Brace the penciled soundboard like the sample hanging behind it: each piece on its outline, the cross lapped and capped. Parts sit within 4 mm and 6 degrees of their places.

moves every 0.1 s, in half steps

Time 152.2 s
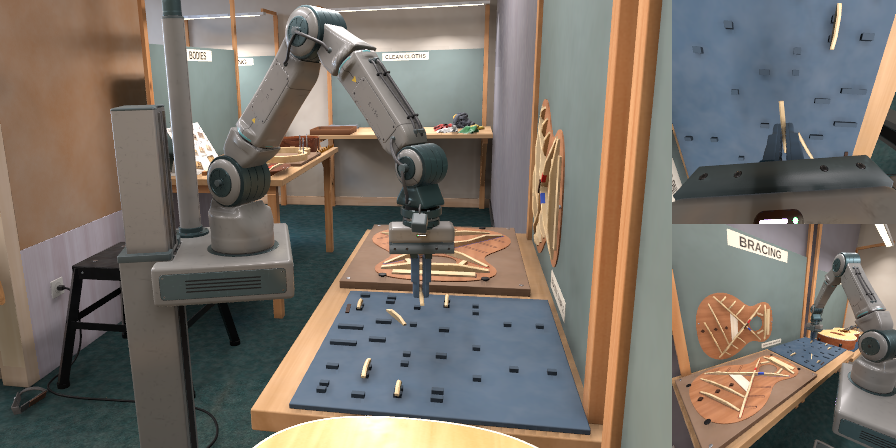C514 R538597512501600499400501506005e492482562

R541498600502486500500
R543500599500486500500
R543500599500486500500
R543498599502484502500e515494548
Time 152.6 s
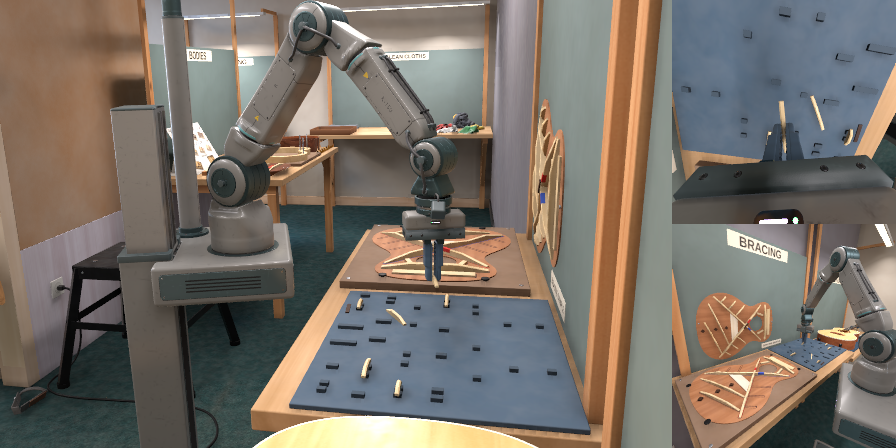C514 R547597534501600499400501495005e493479571

R541500600502484502500
R543500599500486500500
R543498599500486500500
R542498597500486500500
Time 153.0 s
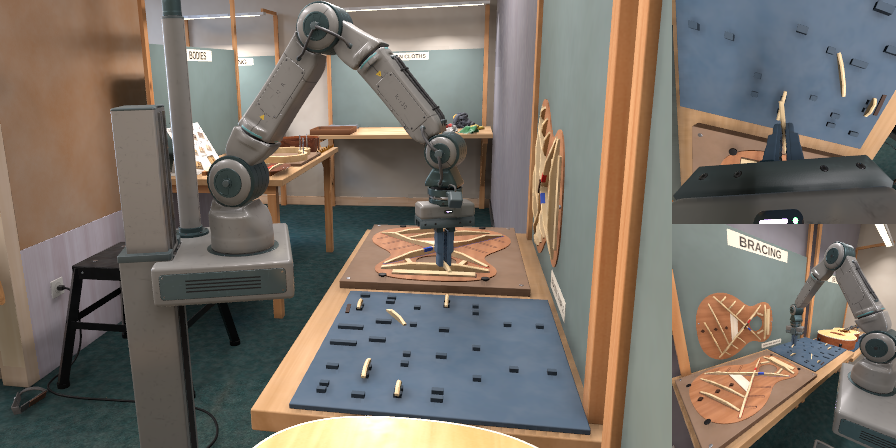C514 R555597555500600500401500484005e497479581

R543500599502486500500
R541500600502486500500
R540500598500486500500
R543500599500486500500
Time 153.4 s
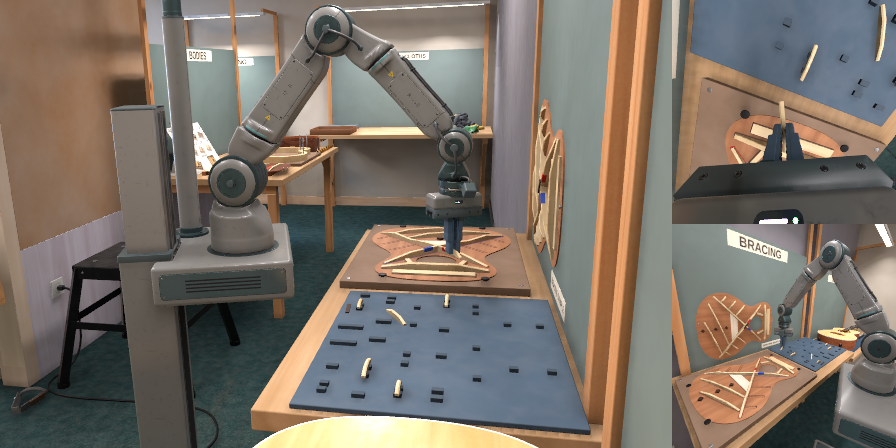C514 R564597576500600500403500474005e500480589

R543500599500486500500
R543500599500486500500
R541500600502486500500
R543500599502486500500
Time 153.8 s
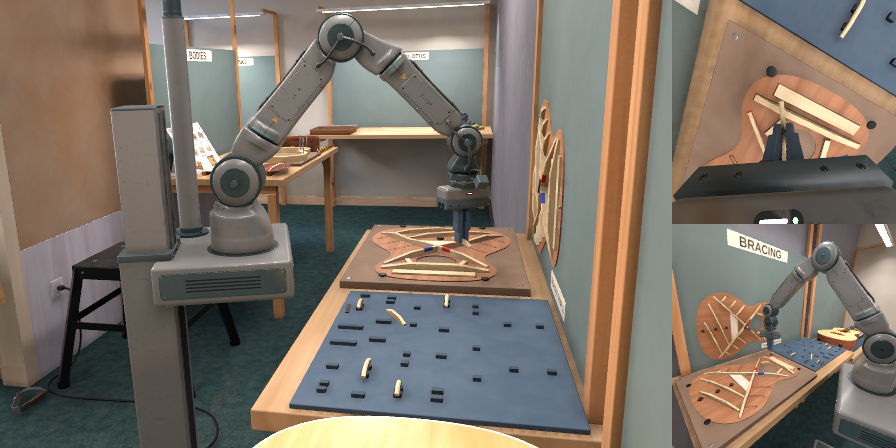C514 R572597595500600500406500465005e505483597

R543500599500484500500e525524548
R543502599500484500500
R541506600502486500500
R539512594502486500500
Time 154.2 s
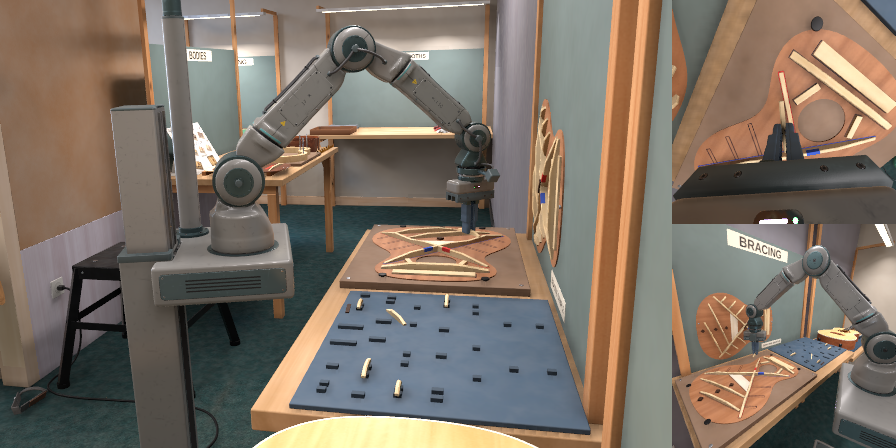C514 R582597619500600500411500454005e511489607

R537520584500488498500
R531528573500490498500
R522528552502492500500
R516524533502494500500
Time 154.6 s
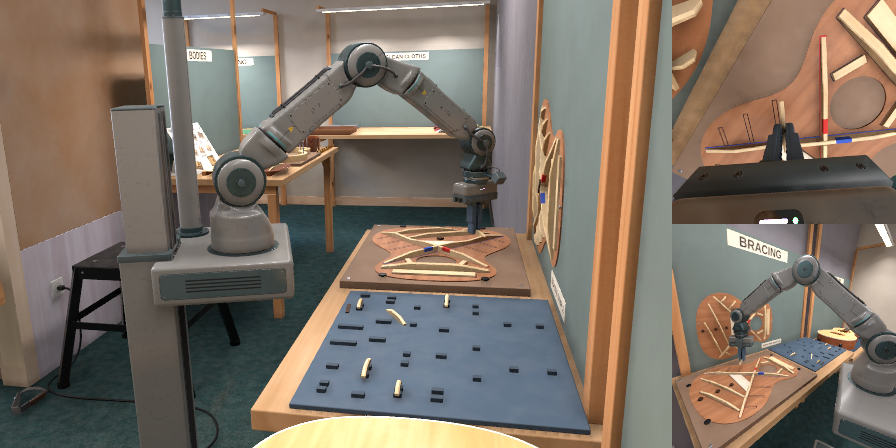C514 R588602635500600500415500447005e517498614

R510516518500496500500
R505508511
R501502504
hold
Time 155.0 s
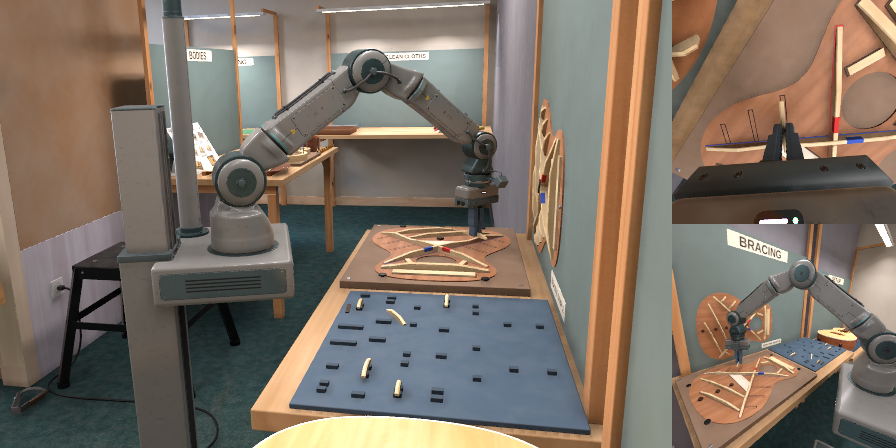C514 R590604638500600500416500445005e518500615

hold
hold
hold
R498512498500498498500
R498524498
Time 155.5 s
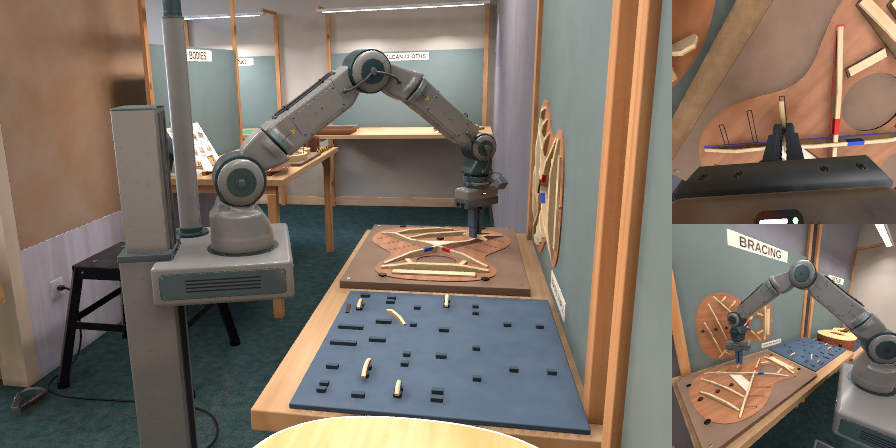C514 R590605638501600500416501445005e518500615

R498532500498500498500
R500530500
R500524500
R500518500
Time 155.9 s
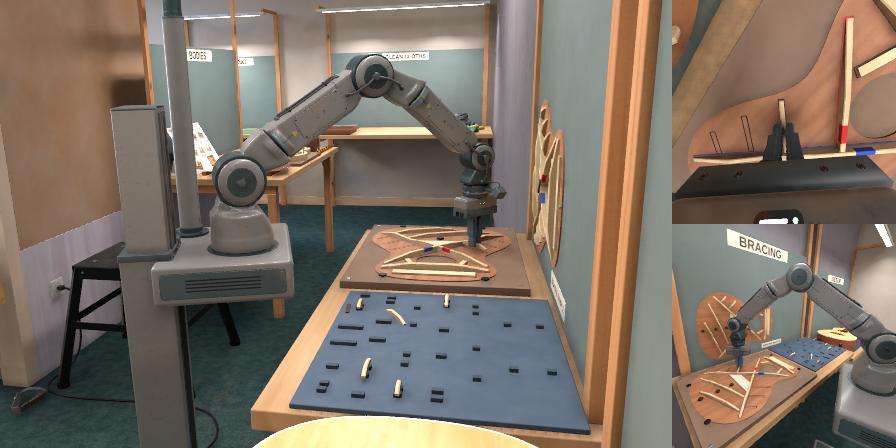C514 R589612638501600499416501445005e520503616

R500514500
R500510500
R500504500
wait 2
R500504500500500500513
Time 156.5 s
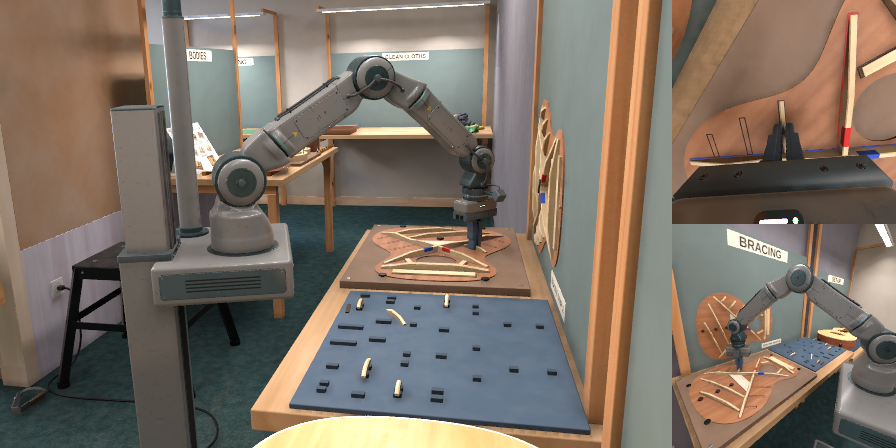C514 R589613638501600499416501445005e521504617

hold
hold
hold
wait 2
R500480500
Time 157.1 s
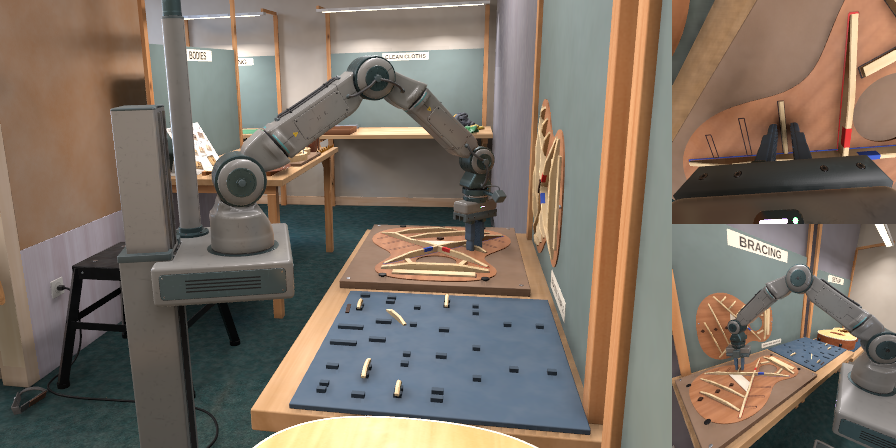C514 R589614638501600499416501445018e521504617

R500458498
R493444489
R485442477500502500500e471460490
R474446455500504500500
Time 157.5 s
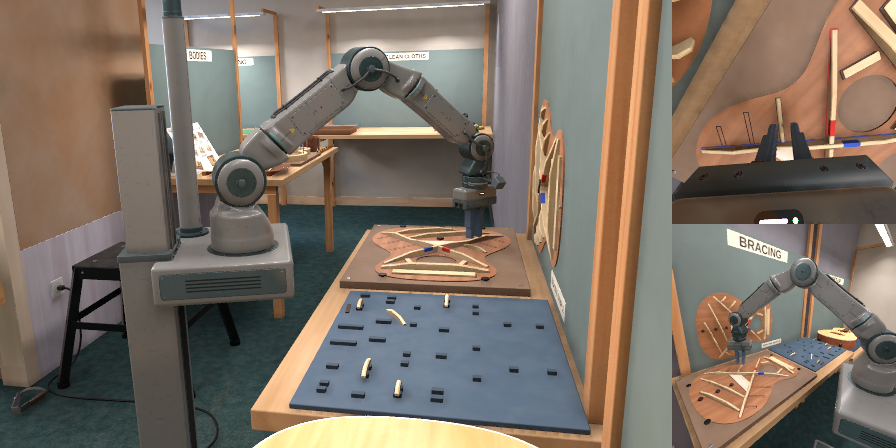C514 R588604635502600499416501446018e516498615

R459456435500506500500
R449472417500506502500
R444484412500506502500
R443492408500506500500
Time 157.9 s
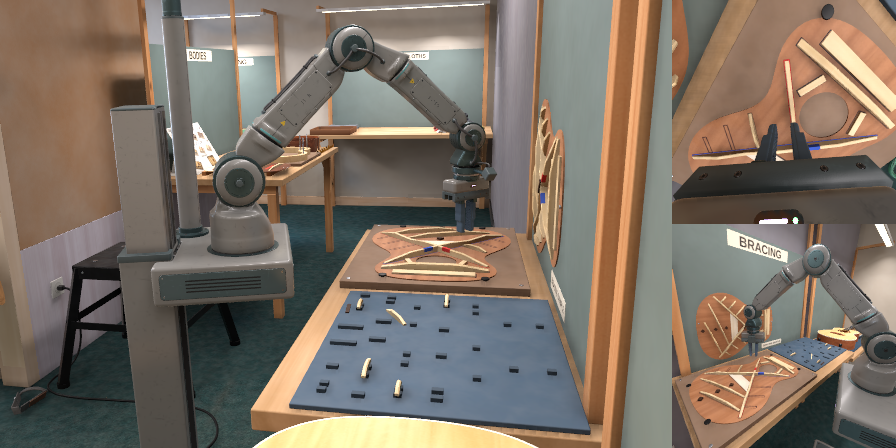C514 R578597619501600500414501449018e508487606

R443496408500506500500
R442500406500506502500
R443500408500506502500
R441500409500506500500
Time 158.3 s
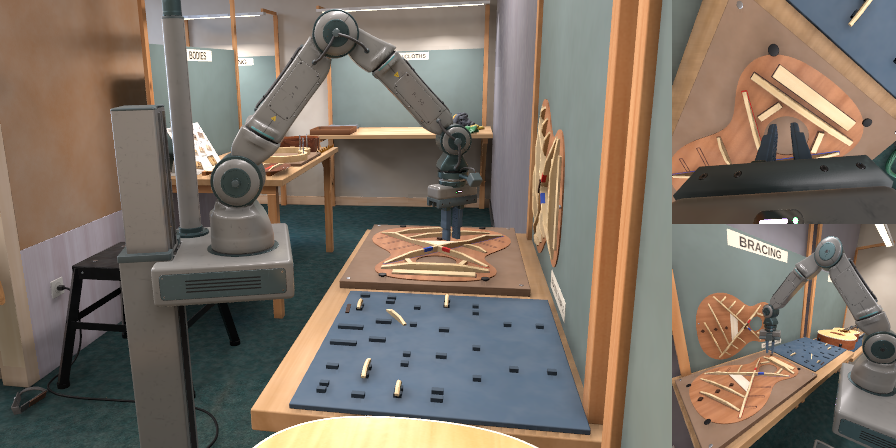C514 R566597599501600500412501453018e500480597

R441500409500506500500
R442500406500506500500e469480470
R442500406500506500500e469484472
R443500408500506500500e470486468
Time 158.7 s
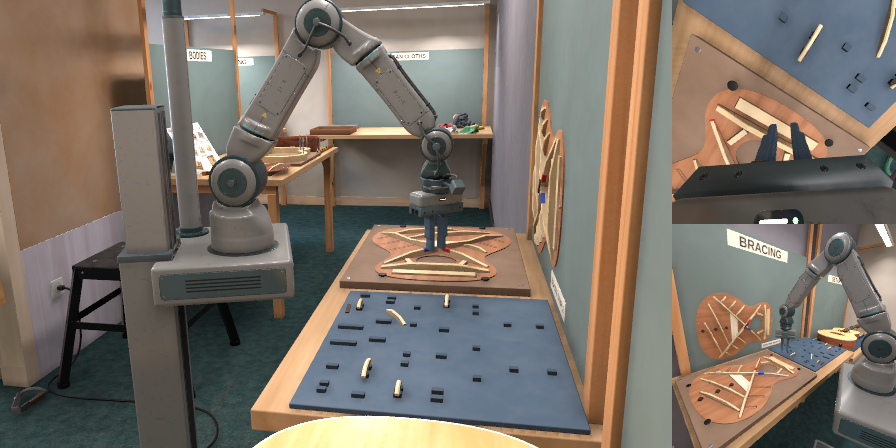C514 R554597579501600500410501457018e493475590

R443500408498506502500e471488463
R443500408500506502500e473490463
R443500408500506500500
R443504408500508500500
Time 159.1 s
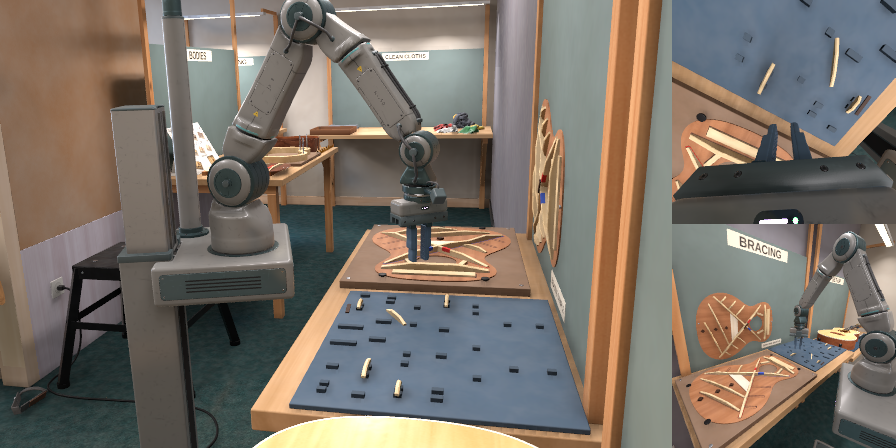C514 R541597559501600501408501461018e487473582

R443508410
R449512419500506500500
R458516431
R468518448498504502500
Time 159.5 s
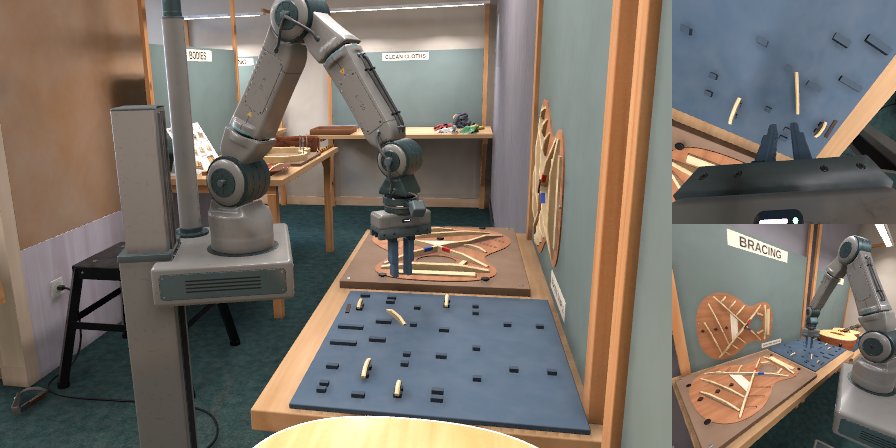C514 R530599542501600501406501465018e484474573

R478516464
R487510478500502500500
R492506490
R497504495
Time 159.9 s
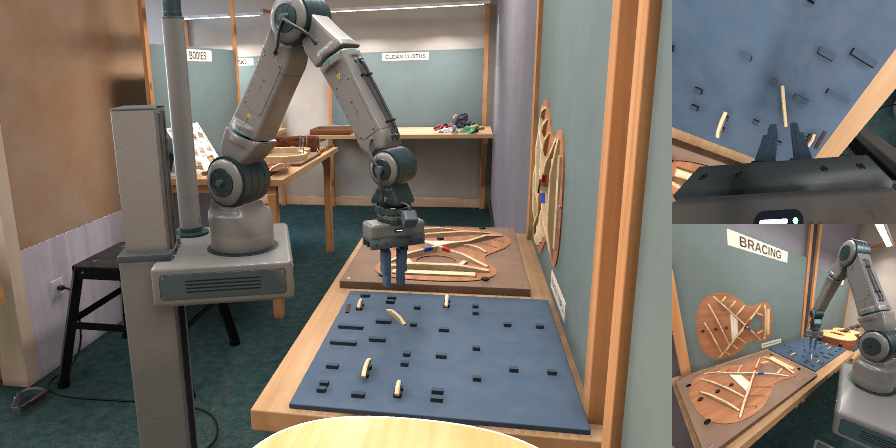C514 R527602536500600501406501466018e484475570

hold
hold
hold
hold
R503514495
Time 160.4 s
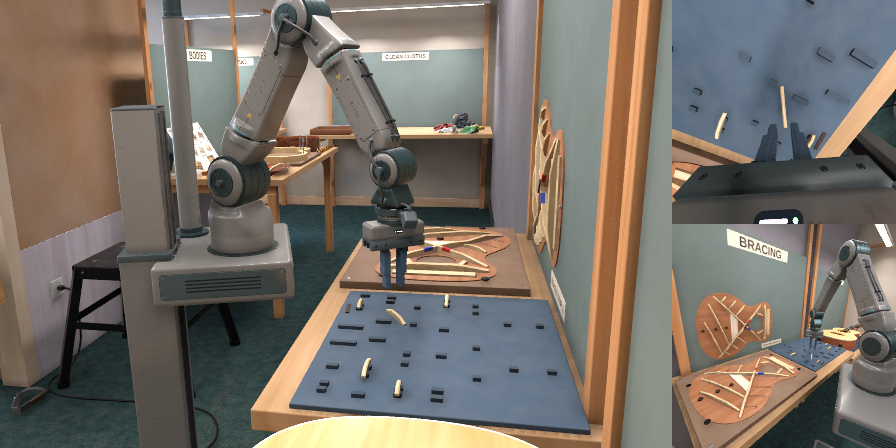C514 R527602536500600501406500466018e485475570

R504528491498500500500
R504534489
R504534491
R503536493498502498500
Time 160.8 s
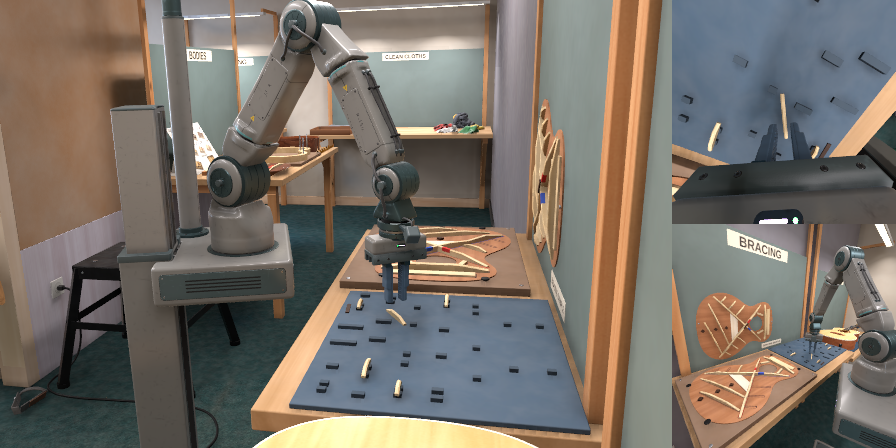C514 R528610534500600500406500466018e489479566

R501536496
R500530498
R498524500
R498518500
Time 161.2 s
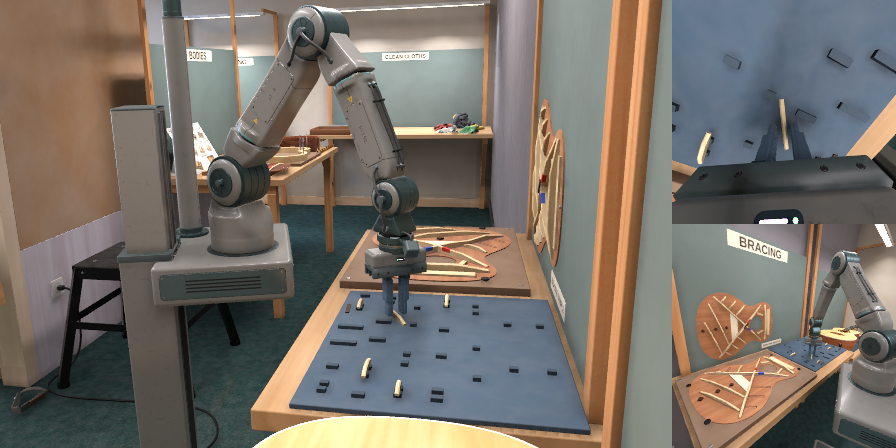C514 R528616534500600499406500467018e493482563

R500512500
hold
hold
hold
R500500500500500500482
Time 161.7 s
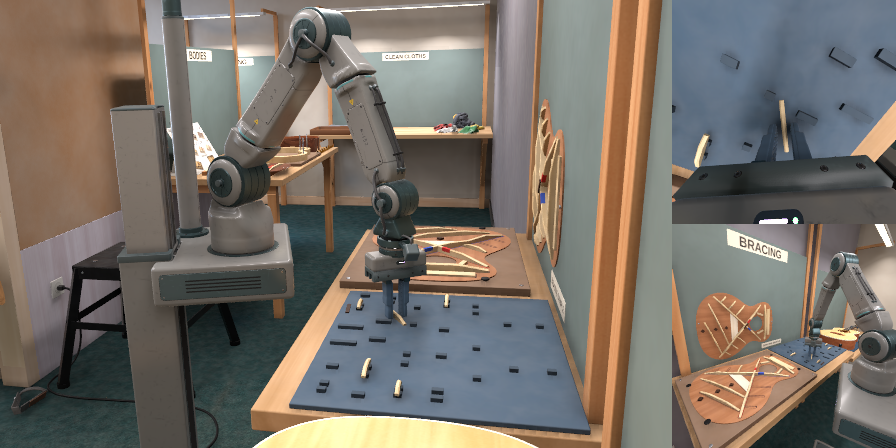C514 R528617534501600499406500467018e494483563

hold
hold
hold
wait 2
R500480500
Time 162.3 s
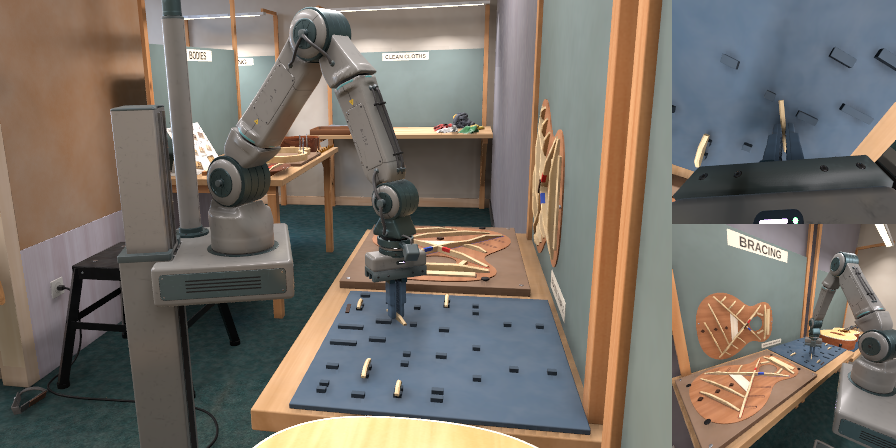C514 R528617534500600499406500467005e494483563

R500460502
R500442508500508500500
R502438520500516502500
R508440543500522502500
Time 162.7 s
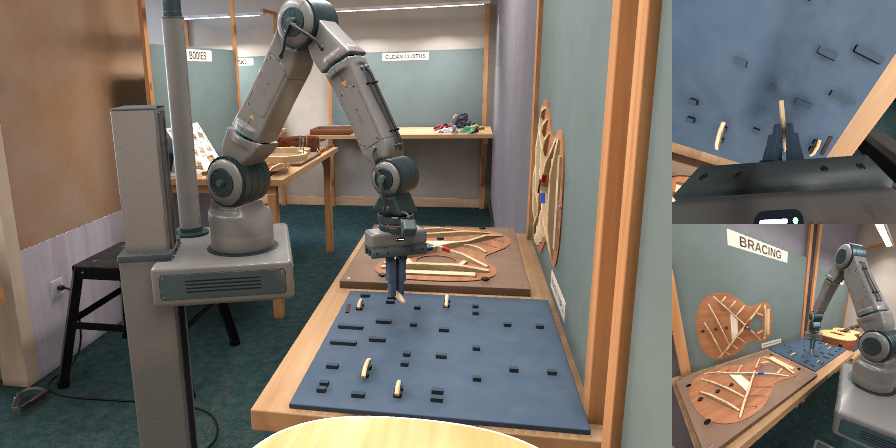C514 R528605537500600499403500475005e488477569

R511446569500528502500e476468567
R512460590500532500500e481474570
R514476599500532500500
R515490603500532502500
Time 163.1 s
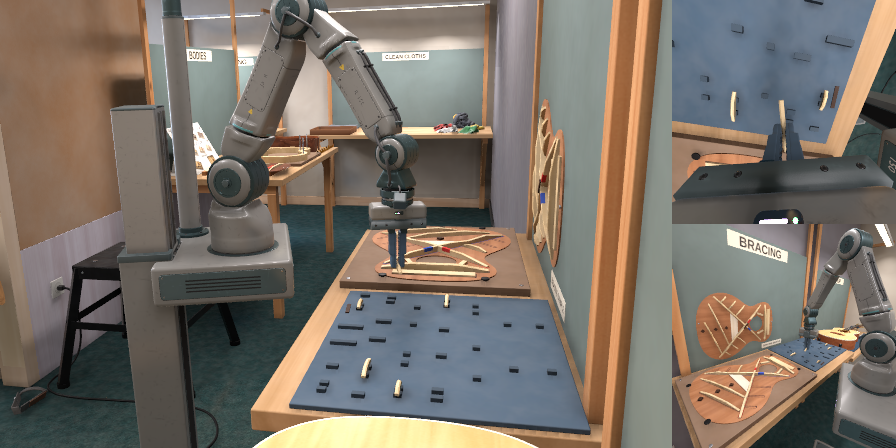C514 R531597556500600499400500497005e483471583

R515496605500534502500
R516498607500534500500
R516498607500534500500
R515500605502534500500
